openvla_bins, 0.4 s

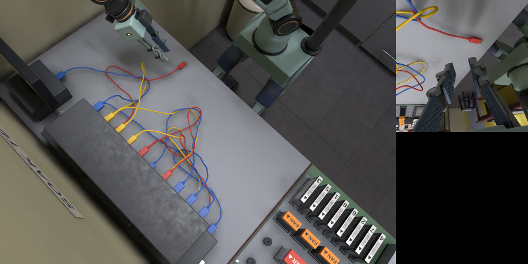R -113 -257 964, 47 36 81, 13 -93 34, 27. Base. Camera 1786, 12 -32 -94

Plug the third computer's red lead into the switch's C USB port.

134 106 146 136 109 74 50 128 128 128
